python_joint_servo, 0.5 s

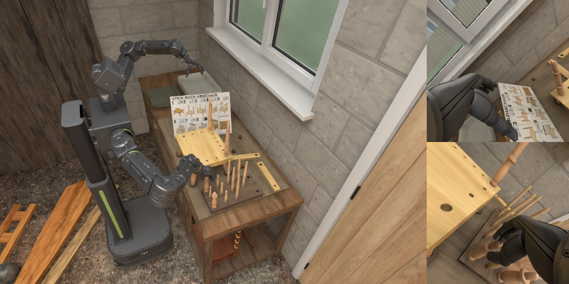R joints 98 76 -126 130 33 -53 77, 437 -280 157, 0 0 -100, 100 0 0, 26, tips 13 20 105, 18 59 106, 3 59 105, -11 60 103, -23 61 92. L joints 137 48 -115 94 95 -72 44, 562 235 495, 0 0 -100, -100 0 0, 81, tips 13 10 103, 18 -89 104, 3 -90 105, -11 -90 102, -24 -88 86. Torso joints 716. Base. Camera 113 -1102 1243, 29 67 -68, 92 -38 2
right.servo_j([1.713, 1.319, -2.192, 2.272, 0.584, -0.923, 1.351])
right.gripper.move(0.026)
right.move_thumb(0.013, 0.020, 0.105)
right.move_index(0.018, 0.059, 0.106)
right.move_middle(0.003, 0.059, 0.105)
right.move_ring(-0.011, 0.060, 0.103)
right.move_little(-0.023, 0.061, 0.092)
left.servo_j([2.387, 0.834, -2.010, 1.642, 1.667, -1.254, 0.769])
left.gripper.move(0.081)
left.move_thumb(0.013, 0.010, 0.103)
left.move_index(0.018, -0.089, 0.104)
left.move_middle(0.003, -0.090, 0.105)
left.move_ring(-0.011, -0.090, 0.102)
left.move_little(-0.024, -0.088, 0.086)
torso.move(0.716)
base.move(0.000, 0.000, 0.000)

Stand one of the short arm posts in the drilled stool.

right.servo_j([1.715, 1.317, -2.190, 2.270, 0.587, -0.924, 1.350])
right.gripper.move(0.008)
right.move_thumb(0.013, 0.029, 0.105)
right.move_index(0.018, 0.048, 0.106)
right.move_middle(0.003, 0.049, 0.106)
right.move_ring(-0.011, 0.049, 0.103)
right.move_little(-0.023, 0.052, 0.092)
